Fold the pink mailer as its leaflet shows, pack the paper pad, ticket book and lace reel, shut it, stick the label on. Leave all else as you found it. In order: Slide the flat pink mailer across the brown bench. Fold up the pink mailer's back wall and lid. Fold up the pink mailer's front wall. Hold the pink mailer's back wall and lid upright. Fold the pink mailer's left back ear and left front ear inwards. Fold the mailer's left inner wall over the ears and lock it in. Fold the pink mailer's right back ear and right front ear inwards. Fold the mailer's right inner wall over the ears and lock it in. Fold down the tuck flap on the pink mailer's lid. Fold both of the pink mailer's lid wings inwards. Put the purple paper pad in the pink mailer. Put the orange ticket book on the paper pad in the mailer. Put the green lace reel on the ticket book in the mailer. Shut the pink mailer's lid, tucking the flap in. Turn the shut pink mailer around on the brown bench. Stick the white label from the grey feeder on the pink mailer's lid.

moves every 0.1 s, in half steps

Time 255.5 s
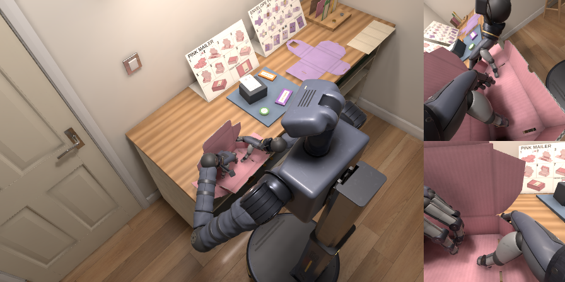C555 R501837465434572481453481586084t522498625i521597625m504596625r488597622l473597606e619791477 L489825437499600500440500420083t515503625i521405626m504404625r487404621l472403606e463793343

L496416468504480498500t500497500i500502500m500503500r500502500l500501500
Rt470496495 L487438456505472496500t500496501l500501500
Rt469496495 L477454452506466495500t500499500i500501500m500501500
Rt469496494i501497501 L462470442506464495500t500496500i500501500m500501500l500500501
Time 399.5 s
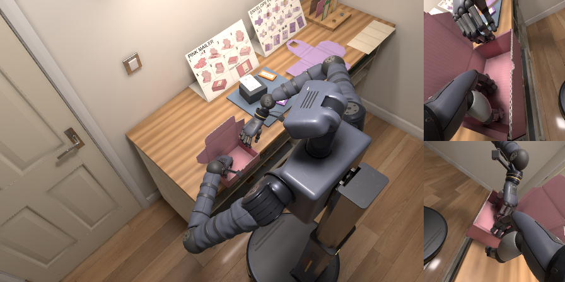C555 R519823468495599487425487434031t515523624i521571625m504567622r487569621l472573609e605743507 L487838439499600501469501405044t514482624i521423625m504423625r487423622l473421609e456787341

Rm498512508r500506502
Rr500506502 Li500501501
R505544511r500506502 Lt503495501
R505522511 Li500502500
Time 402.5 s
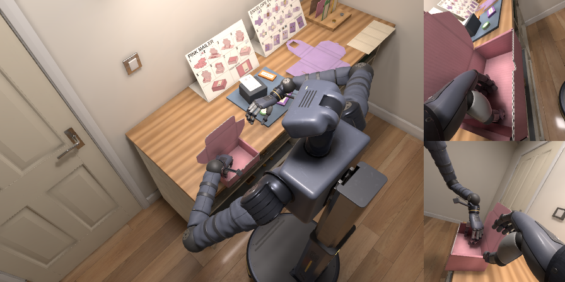C555 R525793479456575451426439473056t515511624i521582625m504583625r487583621l472585609e634749498 L487838440500600501469500405045t515485624i521425625m504424625r487423622l473421609e456787342

R496456527473514521500e523536477 Lt502485499i501495501
R493456527475514519500e521552470
R493456527475514519500e518566464 Lt502485498
R491464528473514521500e510574461 Lt502485498
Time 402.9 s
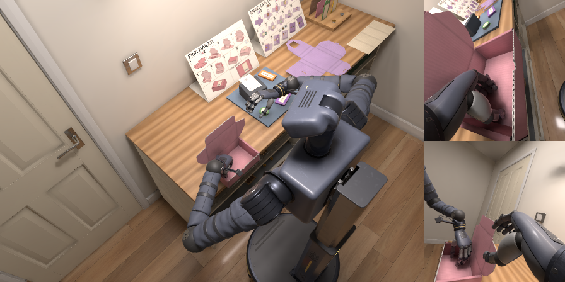C555 R524782484441558444434425492056t515511624i521582625m504583625r487583621l472585609e639759492 L486838440500600500469500405044t516484625i521425625m504424625r487423622l473421609e456787341

R486482527472514522500e497582459 Lt501484498i500495500
R479498527472516522500e485586455
R476508524473516521500e476586454 L501528498498498499500t501490499
R472514522473516521500e468584451 Lt500493499i500494501m500499500
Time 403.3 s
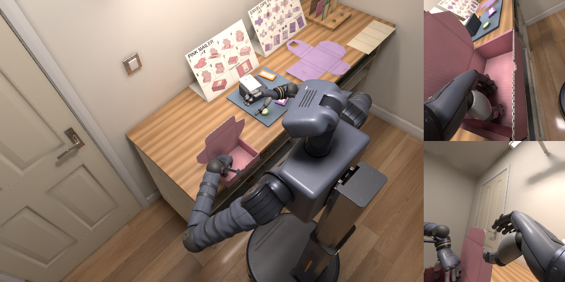C555 R519781488427536442447416515056t515511624i521582625m504583625r487583621l472585609e636776483 L487838441500600501470501405034t516474623i521425625m504424625r487423622l473421609e456787341

R469516520473516521500e461582448 Lt500497500i500493501
R461518504477512518500e453578445 L500528497t500500501
R441526473485508511500e441576442 Lt500502501i500492501m500499501
R425532447494504505500e431574438 Lt499504501
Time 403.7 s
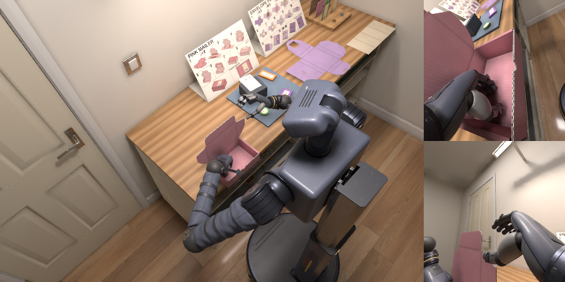C555 R509784486419519444459414531056t515511624i521582625m504583625r487583621l472585609e626793471 L487838441500600501470501405033t516473623i521426625m504424625r487423622l473421609e457787341

R418532436e427566434 Lt499506502i500491502m500499501
R432526443504500501500e436548445 Lt499508502
R464514468517494504500 Lt499510502i500491501
R491506489528490505500 Lt499511501
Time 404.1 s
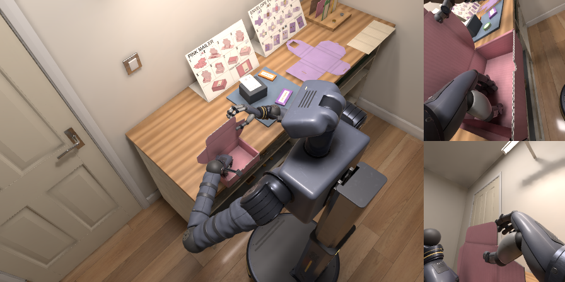C555 R498788475420521443460411523056t515511624i521582625m504583625r487583621l472585609e613804461 L487838441501600502470502405034t516474624i521425626m504424626r487423622l473421609e457787341

R501502496534488507500 Lt499513501i501490500
R499500494533488508500 Lt498514501m500498500
R496498492531488507500 Lt498515501i501491500
R497498491533488506500 Lt498516502
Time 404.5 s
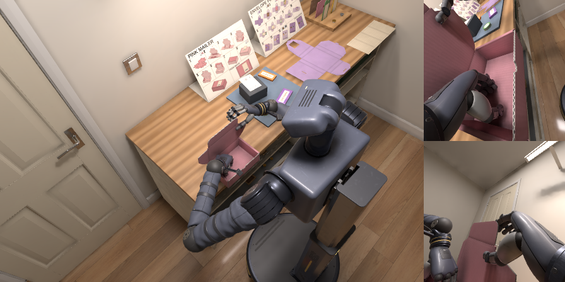C555 R499788473424531443465407497056t515511624i521582625m504583625r487583621l472585609e610802466 L487838441501600502470502405039t516476623i521421625m504424625r487423622l473421609e457787341

R500500490534488507500 Lt498517502
R500500490533488508500 Lt498518502
R499500492533488508500i500500501 Lt498515501i499495500
R497500491531488507500t497501500i501499501 Lt499502501i499502500m500501500
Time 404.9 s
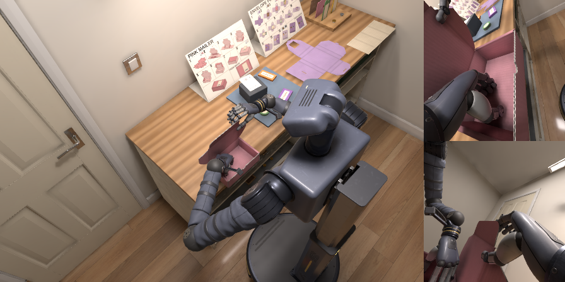C555 R499788471426540445472408471058t519510624i520583626m504583625r487583621l472585609e608799470 L487838442500600501470501405043t515478623i521415625m504423625r487423622l473421609e457787342

R497502491533490506500t495501500e497484525 Lt500495500i499507500m500503500
R497502491533492506500i502501500 Lt501488498i500511499m500505499
R497504491533494506500t495506500i501499500m500499500 Lt501488498i500511499
R496506492531494505500t495511499i501496500m500498500 Lt501493499
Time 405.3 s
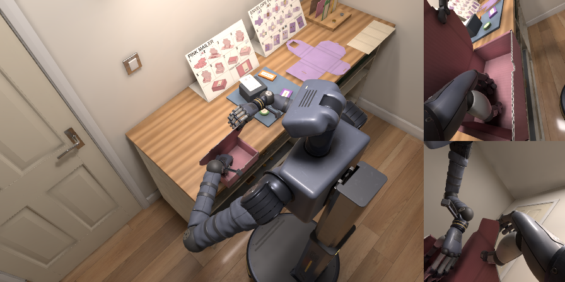C555 R500789469427548452477416450057t521511625i519584626m504582625r487583621l472585609e607797474 L487838441501600502470502405029t516468622i521420624m504428624r487423622l473421609e457787341

R499506492533494506500t495516499i501493500m500496500 Lt500502500i500506500m500499500
R500508490534492504500t495512499 Lt499508502m500498501
R497512491537494499500t494504500m500499500 Lt499510502i500502501m500497501
R494516488540496499500t494498500i502495500m500501500 Lt499511503
